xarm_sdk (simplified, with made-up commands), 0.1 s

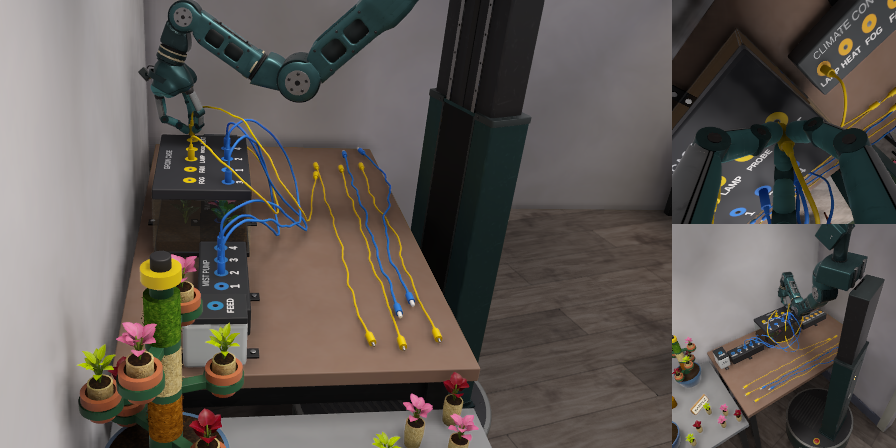R 466 -259 961, -33 1 -95, -94 8 33, 7, tips 0 -11 150, 10 6 150, -12 7 151. Base. Camera 954 1228 1529, -46 -77 -45, -88 47 8
arm.set_servo_cartesian([465.8, -259.2, 961.5, 161.0, -0.8, -94.5])
arm.set_gripper_position(40)
arm.move_thumb(0.0, -10.6, 149.6)
arm.move_index(9.6, 5.5, 150.2)
arm.move_middle(-12.0, 6.9, 151.2)
base.move(0.0, 0.0, 0.0)

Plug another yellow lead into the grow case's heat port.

arm.set_servo_cartesian([464.7, -257.6, 957.9, 161.1, -1.0, -94.5])
arm.set_gripper_position(166)
arm.move_thumb(-1.0, 16.2, 129.8)
arm.move_index(-21.4, -13.5, 123.1)
arm.move_middle(22.0, -17.1, 118.6)
